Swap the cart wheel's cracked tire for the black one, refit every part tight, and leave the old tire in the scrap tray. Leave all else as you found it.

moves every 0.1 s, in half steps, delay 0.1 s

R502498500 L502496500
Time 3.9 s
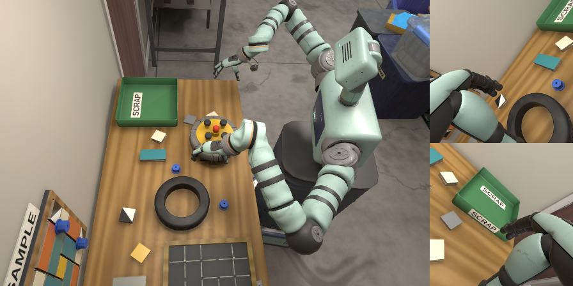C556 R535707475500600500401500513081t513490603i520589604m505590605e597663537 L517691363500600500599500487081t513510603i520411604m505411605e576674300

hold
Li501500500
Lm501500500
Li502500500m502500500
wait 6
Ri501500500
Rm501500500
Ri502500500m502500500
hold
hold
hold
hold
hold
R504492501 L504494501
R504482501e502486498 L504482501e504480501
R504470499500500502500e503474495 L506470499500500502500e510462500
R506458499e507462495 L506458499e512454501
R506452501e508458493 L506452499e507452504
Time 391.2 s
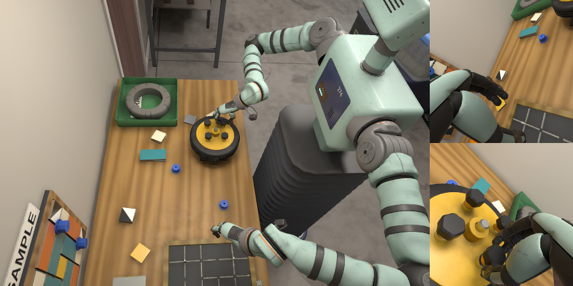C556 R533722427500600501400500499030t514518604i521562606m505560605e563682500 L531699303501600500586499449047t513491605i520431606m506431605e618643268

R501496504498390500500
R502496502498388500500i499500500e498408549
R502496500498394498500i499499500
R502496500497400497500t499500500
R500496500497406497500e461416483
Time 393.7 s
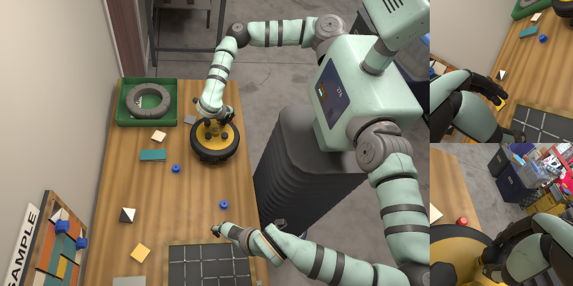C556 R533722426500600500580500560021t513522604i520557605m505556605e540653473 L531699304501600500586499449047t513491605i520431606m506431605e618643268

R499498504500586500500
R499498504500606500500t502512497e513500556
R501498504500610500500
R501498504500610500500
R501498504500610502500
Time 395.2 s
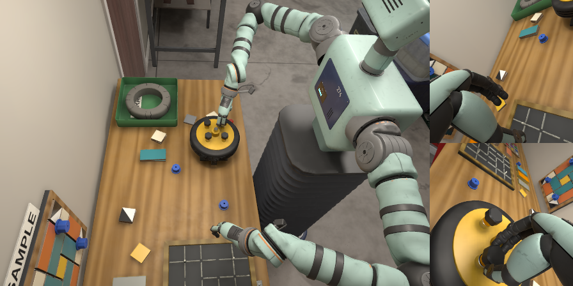C556 R532722427502600501449502414021t512522604i520557605m506556605e561654515 L530699304501600500586499449047t513491605i520431606m506431605e618643268

R504498501499612504500
R504498501500612502500
R504498501500610502500
R502498498499606504500i498491497m499494499e496584413
R502498498502598502500t502510498i499492498m499495499
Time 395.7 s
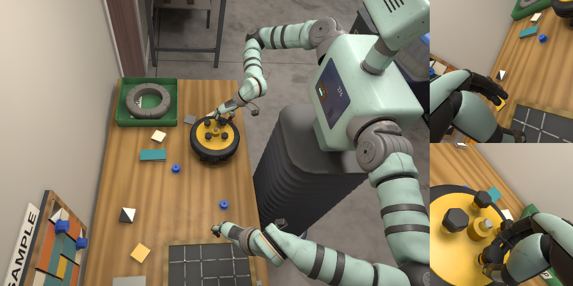C556 R533722427501600500400501501021t513523604i520557606m506556605e564679504 L531698304500600500586499449047t513491605i520431606m506431605e618643268

R502496500502562502500t501505499i500497499m500498499
Rt500501500i500501501m501501500
R502498500500506502500t501500500i500502501m501502500
R502498500500500500500t501499500i500503500m500502500
R502498502500466500500t501498500m500503500
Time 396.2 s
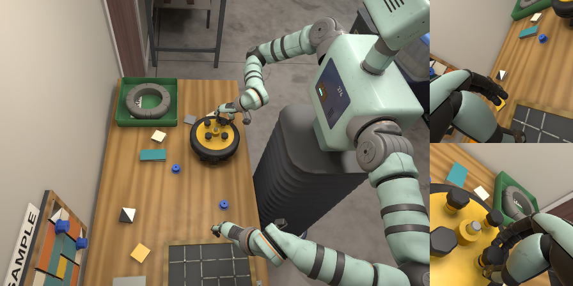C556 R533722427500600500407500538024t512521604i520558606m506557605e566691491 L531698304500600500586499449047t513491605i520431606m506431605e618643268

R502498502500424500500t501497500i500503500m500503500
R502496502498400500500i500503500
R501496504498392500500t500498500e500406588
R501496504498388500500m500501500
R502496502498388498500
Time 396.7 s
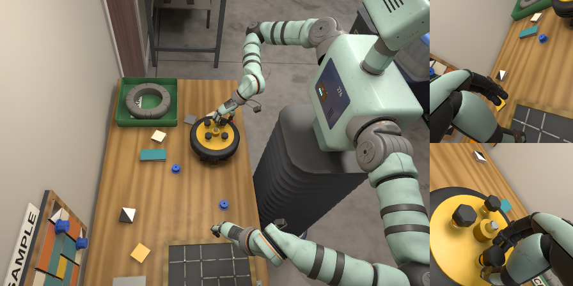C556 R533723427501600501408501460031t513518604i521562606m506560605e564674508 L531699304501600500586499449047t513491605i520431606m506431605e618643268

R502496500498394500500i499500500m500501500
R502496500496400499500e472410504
R500494500497406497500i500499500
R495494503498414500500
R496496501498416500500e477494475
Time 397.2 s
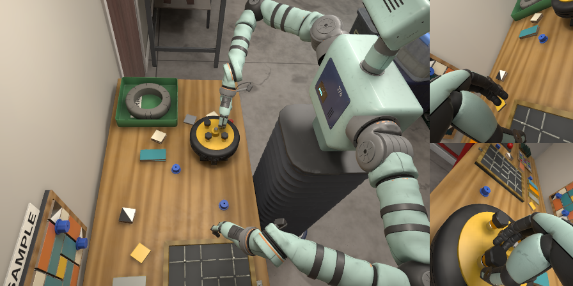C556 R533723427500600501480501402032t513517604i520562606m506562605e559650513 L531698304501600500586499449047t513491605i520431606m506431605e618643268

R500496500498408498500
R502494498498396500500
R504496499498390500500
R502496498500390500500
R502496498500392500500
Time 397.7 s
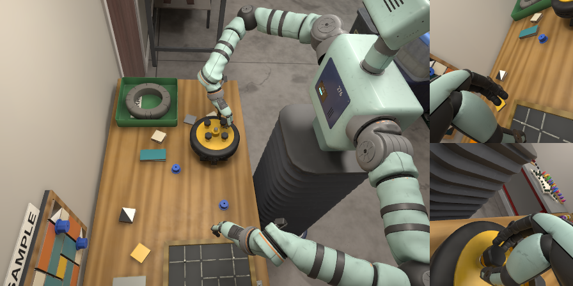C556 R532722427500600500568500427031t513517604i520561606m506562605e551654502 L531698304500600499586499449047t513491605i520431606m506431605e618643268

R502496500502390500500e459494413
R504498501502390500500
R504498501502392500500t500502500i500497500m500498500
R503498503502392502500t500505500i500494500m500495500
R503498503502394502500i500493500
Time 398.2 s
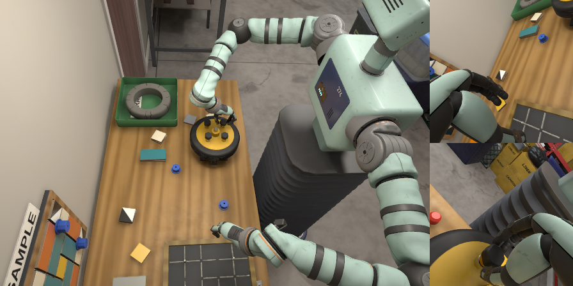C556 R532722426501600499598500522029t513518604i520560606m506561605e542654481 L531699303501600500586499449047t513491605i520431606m506431605e618643268

R502498502503428503500t500504500i500493500m500495500
Rt499499500i499499499m500495500
R501498504502496500500t500502500i499495499m500499500
R499498504500502500500t500507498i499493498m500498498
R500498502500536502500t501513497i499491498m500496498
